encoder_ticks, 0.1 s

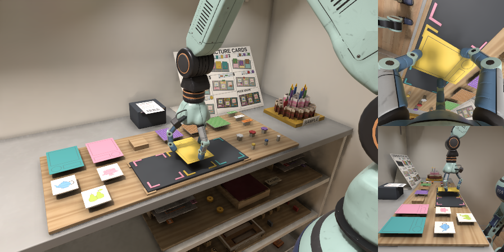R joints 7 29 113 2 29 7, 434 -52 69, 1 0 -100, 97 -26 1, 85, tips 0 -50 146, 45 24 146, -45 24 146. Torso joints 280. Base. Camera -17 427 460, 63 -65 -44, -71 -70 2
2122,2383,3337,2069,2382,2126,85,0,-50,146,45,24,146,-45,24,146,280,0,0,2048

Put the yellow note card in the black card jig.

2124,2396,3346,2067,2364,2126,70,0,-44,146,30,17,145,-31,18,145,280,0,0,2048
